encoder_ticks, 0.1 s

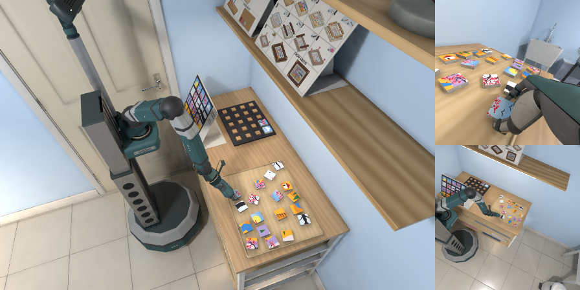R joints 53 52 115 -31 40, 424 -426 22, 44 5 -90, 12 -99 0, 30, tips 15 15 124, 15 76 126, 6 44 72. Torso joints 677. Base. Camera 162 -1058 1227, 19 62 -76, 93 -36 -6
2649,2642,3353,1690,2497,30,15,15,124,15,76,126,6,44,72,677,0,0,2048

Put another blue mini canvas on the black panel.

2648,2607,3370,1708,2498,15,16,22,124,16,69,125,6,44,69,677,0,0,2048
